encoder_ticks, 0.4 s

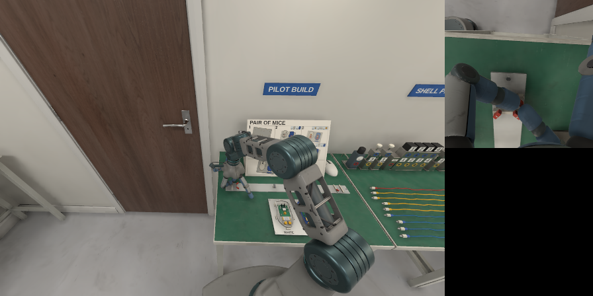R joints 65 -87 43 83 0 55 74, 555 22 9, 0 0 -100, 62 -79 0, 4, tips 0 -11 128, 121 0 141, 0 12 128, -119 0 142. Torso joints 525. Base. Camera 24 151 707, 76 -11 -64, -15 -99 0
2791,1053,2532,2987,2049,2673,2889,4,0,-11,128,121,0,141,0,12,128,-119,0,142,525,0,0,2048

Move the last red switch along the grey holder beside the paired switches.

2791,1053,2537,2989,2049,2665,2889,2,0,-11,127,121,0,141,0,10,127,-119,0,142,525,0,0,2048
